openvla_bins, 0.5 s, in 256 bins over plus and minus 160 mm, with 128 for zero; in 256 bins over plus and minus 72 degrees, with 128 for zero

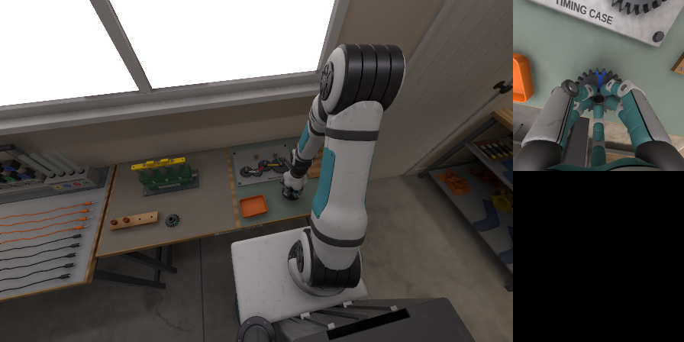R 166 91 916, 0 56 83, 90 36 -24, 21, tips 0 -18 146, 18 -6 146, 11 15 146, -11 15 146, -17 -6 146. Base. Head -12 56. Camera 854, 0 -56 -83

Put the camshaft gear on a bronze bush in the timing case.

114 96 115 128 95 79 9 128 128 128 128 128 128 128 128 128 128 128 128 128 128 128 128 128 128 128 128
